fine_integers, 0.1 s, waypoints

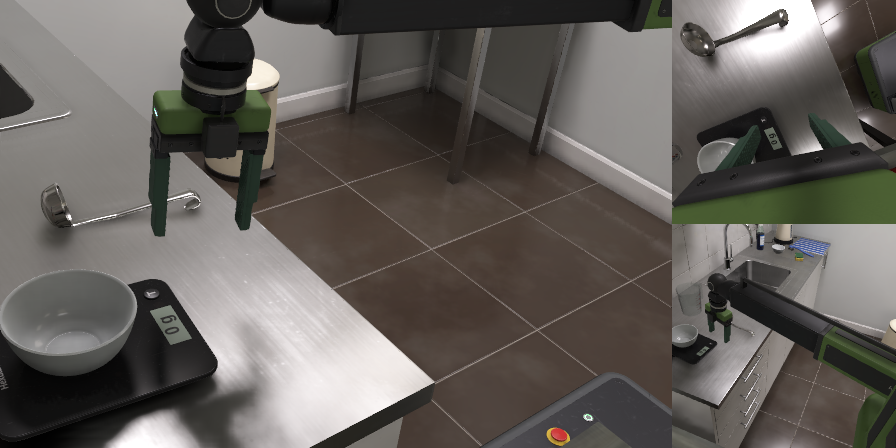R 291 834 108, 2 7 -100, -27 -96 -8, 82. Camera -366 1212 622, 63 -54 -56, -60 -79 10
29075,83431,10808,-30379,4173,-159,8226

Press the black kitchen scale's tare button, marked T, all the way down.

28066,78052,10744,-30915,4248,-7,11000
